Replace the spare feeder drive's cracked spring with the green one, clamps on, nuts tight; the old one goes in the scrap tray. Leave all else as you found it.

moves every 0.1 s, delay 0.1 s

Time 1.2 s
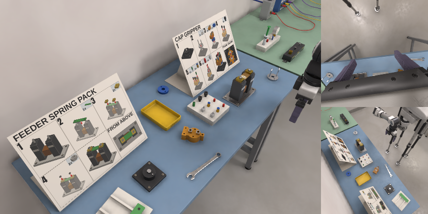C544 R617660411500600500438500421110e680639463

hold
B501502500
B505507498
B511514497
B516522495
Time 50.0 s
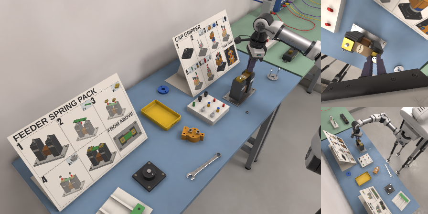C544 R603683502500600500472500596012e669644443

R501499501500441500500
R501499501500441500500e500498499
R501499501501440500500e500494498
R501499501501440500500
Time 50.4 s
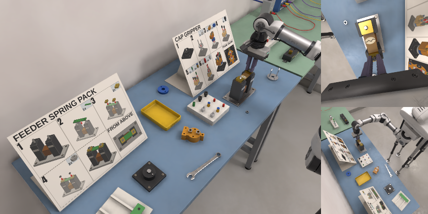C544 R603683502500600499416500554012e669644443

R501499501501440500500
R500499501501441500500
R500499501501445500500
R500499501501453500500
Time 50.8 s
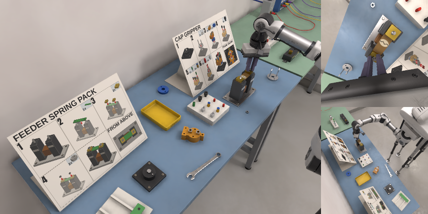C544 R604683502500600500406500466012e669647444

R500499501501471500500
R500499501500488500500
hold
hold
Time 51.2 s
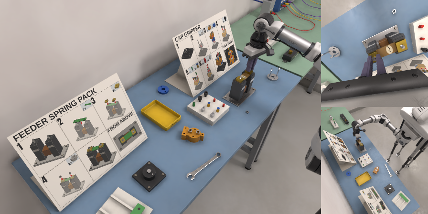C544 R604683502500600500418500442012e669649445

R500499501501501500514
R500499501501501500508
hold
hold
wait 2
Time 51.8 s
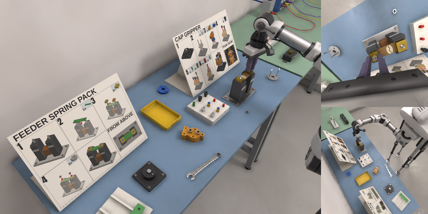C544 R604682502500600500418500443020e669648445

R500501500500503500500
R500501500500518500500
R500500500500536500500e501481494
R500500500499550500500
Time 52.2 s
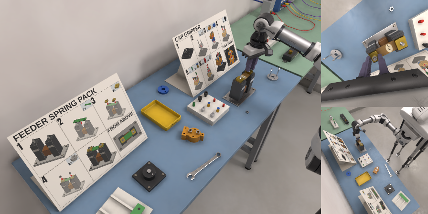C544 R604682502500600500404500472020e669646444

R500499499499556500500e500479493
R500501500499559500500
R500500500500560500500e500492497
R500500500500560500500
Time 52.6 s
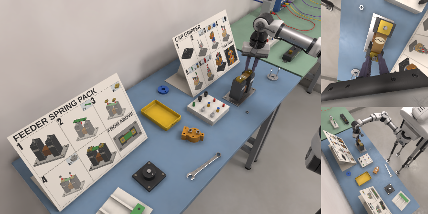C544 R604682502500600500414500551020e669639442

R500500500500560500500
R500500500500560500500
R500500500500560500500
R500500500500560500500
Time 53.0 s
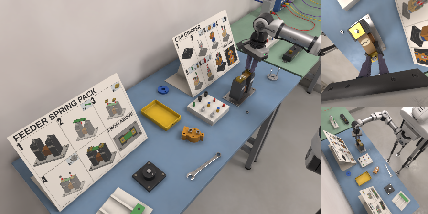C544 R604683502500600500470500595020e668636440

R500499500500560500500e499494498
R500499500500559500500e501503501
R500500500500559500500e502505501
R500501500500560500500
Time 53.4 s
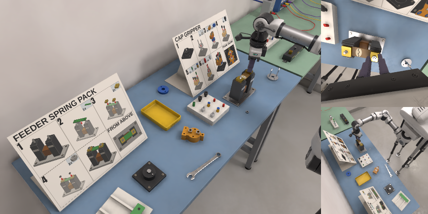C544 R604682502500600500559500581020e668635440

R500500500500560500500e501502500
R500499500500560500500
R500500500500560500500e499497499
R500500500500560500500e500500500
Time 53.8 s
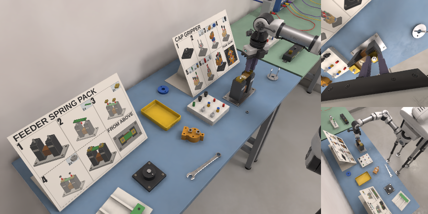C544 R604682502500600500598500521020e668634440

R500500500500559500500
R500501500500560500500e500499500
R500500500500560500500e500502501
R500500500500560500500
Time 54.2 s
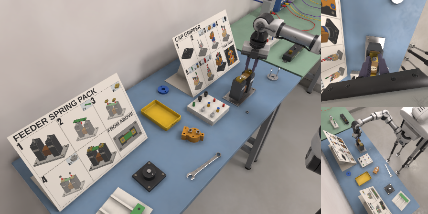C544 R604682502500600500581500442020e668634440

R500500500499559500500e500501500
R500499500500555500500e501503501
R500500500500547500500
R500500500500530500500
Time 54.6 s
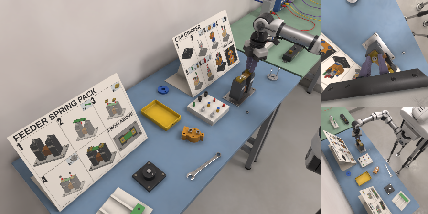C544 R604682502500600500513500401020e668635440

hold
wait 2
R500500500500500500480
hold
hold
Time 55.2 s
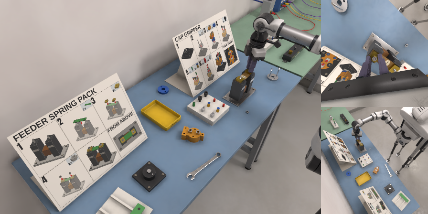C544 R604682502500600500508500400020e668634440

hold
hold
hold
R500500500500490500500
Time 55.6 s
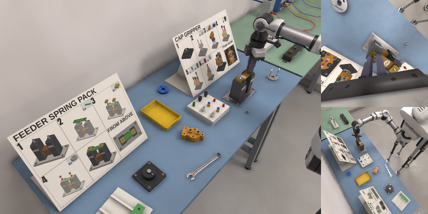C544 R604682502500600500509500400012e668634440

R500500500500472500500
R500500500500456500500
R500500500500446500500
R500500500500442500500
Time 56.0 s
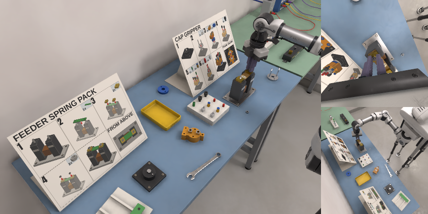C544 R604682502500600500566500425012e669637441

R500500500500440500500
R500500500500440500500
R500500500500440500500
R500500500500441501500
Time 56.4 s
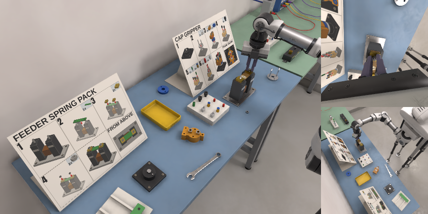C544 R603682502500600500600500498012e669641443

R500500500500441501500
R500500500501440501500
R500500500501440500500e501502500
R500500500500440500500e500498499
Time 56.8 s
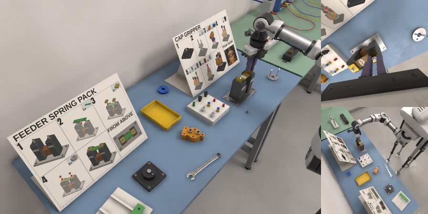C544 R603682502500600500576500565012e669645443

R500500500500440500500
R500500500500440500500
R500500500500440500500e500496499
R501500500500441500500
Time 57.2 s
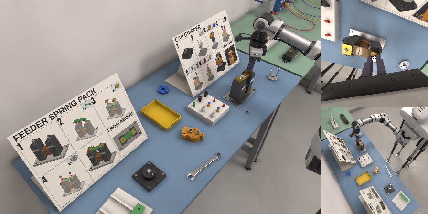C544 R603682502500600500503500600012e669645444

R501500501501441500500
R501500501500440500500
R500500500500440500500e500495498
R500500501501440500500
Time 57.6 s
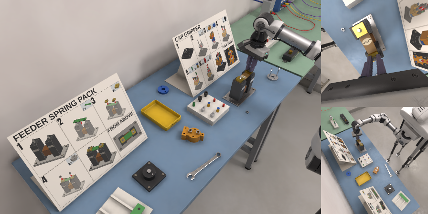C544 R603682502500600499428500570012e669645444

R500500501501440500500
R500500501500440500500e500501500
R500500501500441500500e499492498
R500500501501443500500
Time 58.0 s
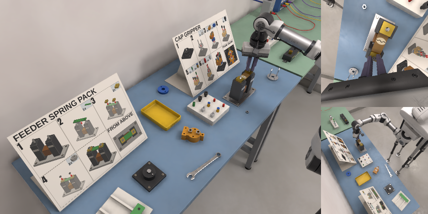C544 R603682502500600499401500484012e669644443

R500500501501447500500
R500500501501461500500
R500500501500480500500
hold
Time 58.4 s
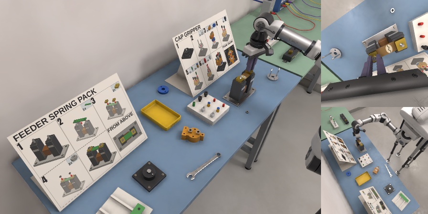C544 R604682502500600500418500443012e669645444

hold
hold
R500500501501500500514
R500500501501500500508
hold
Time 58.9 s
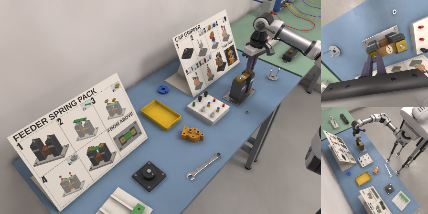C544 R604682502500600500419500442012e669645444

R500500501500501500500
hold
hold
R500500500500507500500
R500500500500519500500
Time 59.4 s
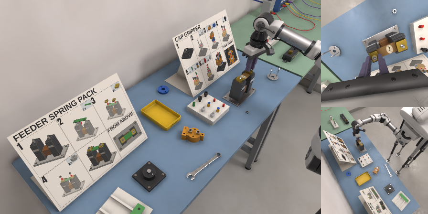C544 R603682502500600500417500445020e669645444

R500500500500534500500
R500500499500548500500
R500500499500556500500
R500499500500559500500
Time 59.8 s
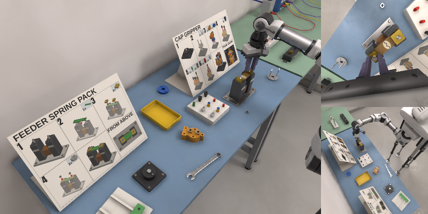C544 R603682502500600500400500501020e669643443

R500500500500560500500
R500500500500560500500
R500500500500560500500
R500500500500559501500
